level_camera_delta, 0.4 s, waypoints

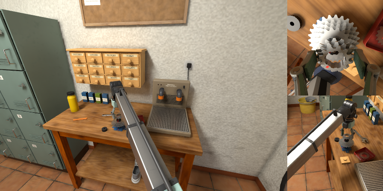R -181 492 744, 0 100 0, 84 0 54, 66. Base. Camera 606, 0 41 91, 100 0 0

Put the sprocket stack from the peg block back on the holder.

R496499502500500501490 B499500500
